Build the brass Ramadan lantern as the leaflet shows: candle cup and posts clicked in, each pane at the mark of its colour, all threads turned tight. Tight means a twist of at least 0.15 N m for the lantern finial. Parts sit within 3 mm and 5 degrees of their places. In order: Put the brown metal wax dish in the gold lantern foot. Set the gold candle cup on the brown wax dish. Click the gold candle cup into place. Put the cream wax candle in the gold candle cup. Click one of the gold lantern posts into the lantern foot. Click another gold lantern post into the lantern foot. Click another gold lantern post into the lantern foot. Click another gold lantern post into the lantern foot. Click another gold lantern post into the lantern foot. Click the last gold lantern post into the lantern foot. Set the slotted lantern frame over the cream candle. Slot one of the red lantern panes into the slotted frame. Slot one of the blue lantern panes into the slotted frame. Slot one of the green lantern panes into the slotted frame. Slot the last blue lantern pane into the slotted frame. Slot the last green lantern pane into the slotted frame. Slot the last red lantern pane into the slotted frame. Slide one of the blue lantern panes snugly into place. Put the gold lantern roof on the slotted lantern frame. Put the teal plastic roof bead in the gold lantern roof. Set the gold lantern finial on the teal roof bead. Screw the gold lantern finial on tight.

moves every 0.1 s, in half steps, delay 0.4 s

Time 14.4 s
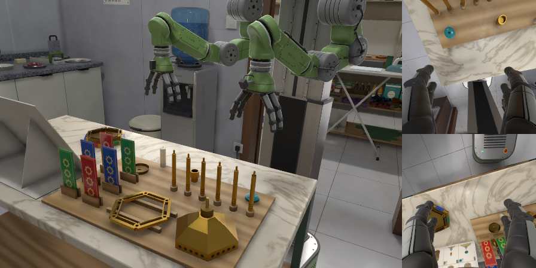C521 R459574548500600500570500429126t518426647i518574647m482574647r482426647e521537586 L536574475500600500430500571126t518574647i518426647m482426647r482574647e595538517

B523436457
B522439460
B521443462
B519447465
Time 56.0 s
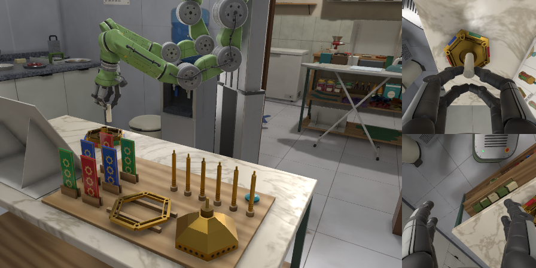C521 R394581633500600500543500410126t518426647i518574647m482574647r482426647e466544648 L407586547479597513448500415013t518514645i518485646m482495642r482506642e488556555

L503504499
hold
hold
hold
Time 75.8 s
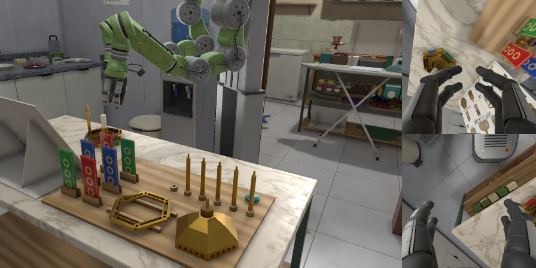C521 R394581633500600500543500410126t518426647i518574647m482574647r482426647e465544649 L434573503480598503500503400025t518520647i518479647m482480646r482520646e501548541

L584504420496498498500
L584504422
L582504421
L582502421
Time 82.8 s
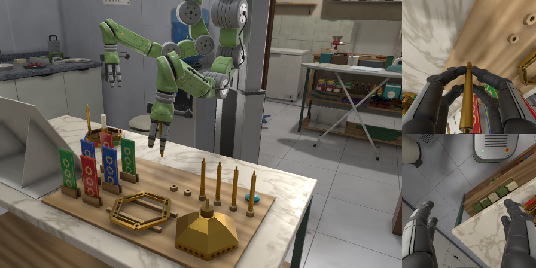C521 R394581633500600500543500410126t518426647i518574647m482574647r482426647e465544648 L467599482483599499501499400004t518510645i518490645m482495645r482504645e517563545

L417494572502502501500
L416492569502502501500
L415494567
L413496564501502503500
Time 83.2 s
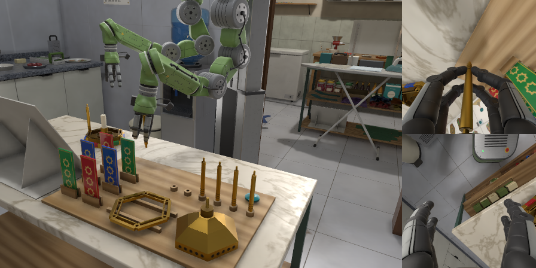C521 R394581633500600500543500410126t518426647i518574647m482574647r482426647e465544648 L451599498483599499500499400004t518510645i518490645m482495645r482504645e513565549

L412494562
L409494558
L408494556502502501500
L407496553
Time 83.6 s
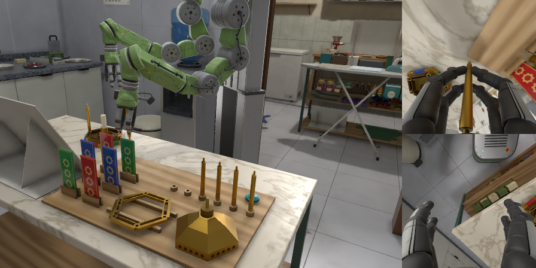C521 R394581633500600500543500410126t518426647i518574647m482574647r482426647e465544648 L433598513484599500499500400004t518510645i518490645m482495645r482504645e504564549

L404498550
L405500548
L410506541498502504500
L422512533
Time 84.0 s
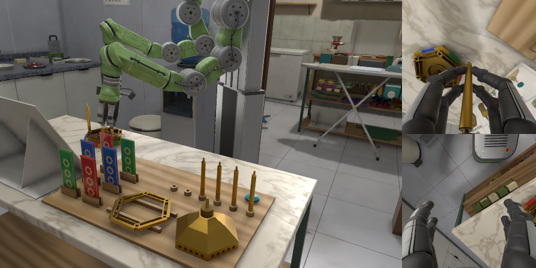C521 R394581633500600500543500410126t518426647i518574647m482574647r482426647e466544648 L413597525484599501498500400004t518510645i518490645m482495645r482504645e490560550

L453520520
L482526508501500503500
L498522499
L502512496
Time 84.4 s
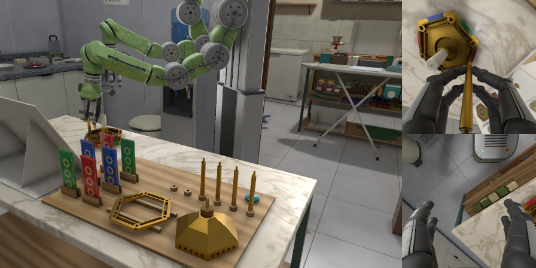C521 R394581633500600500543500410126t518426647i518574647m482574647r482426647e466544649 L394599534484599500497500400004t518510645i518490645m482495645r482504645e476554552

hold
hold
L502498501
hold
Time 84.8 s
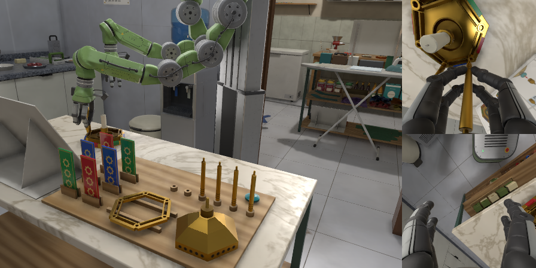C521 R394581633500600500543500410126t518426647i518574647m482574647r482426647e466544649 L389603536483599501497500400004t518510645i518490645m482495645r482504645e474554552

hold
hold
hold
L503498499t500472483
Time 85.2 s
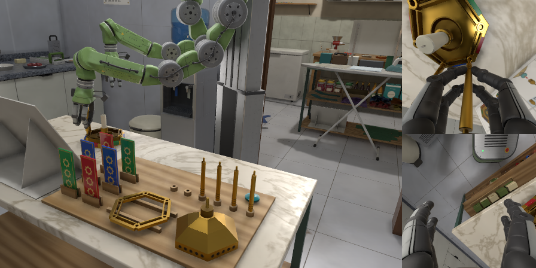C521 R394581633500600500543500410126t518426647i518574647m482574647r482426647e466544649 L389604536483599501497500400004t518510645i518490645m482495645r482504645e475554552

L503498497
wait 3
L506500496503500503500
L509504493506500507500
L509508495
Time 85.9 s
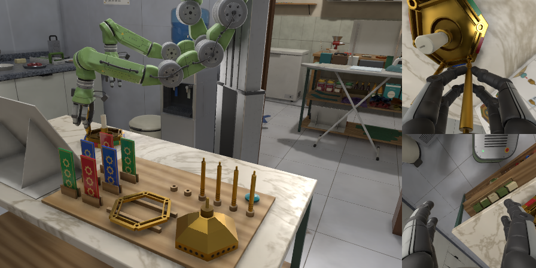C521 R394581633500600500543500410126t518426647i518574647m482574647r482426647e466544649 L389604536483599501497500400004t518510645i518490645m482495645r482504645e475554552

L505510498
L503514499
L502520501
L502520501
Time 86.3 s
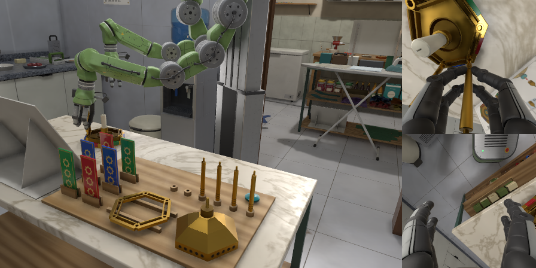C521 R394581633500600500543500410126t518426647i518574647m482574647r482426647e466544649 L390605535480598503497503400004t518510645i518490645m482495645r482504645e477556551

L502518501
hold
L504518500
hold
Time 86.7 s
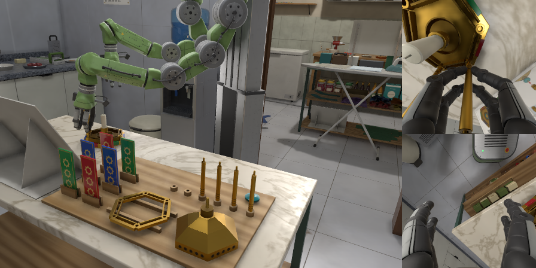C521 R394581633500600500543500410126t518426647i518574647m482574647r482426647e466544649 L390608535480598503497503400004t518510645i518490645m482495645r482504645e477557551

hold
L506500500
L506486500
L504480500
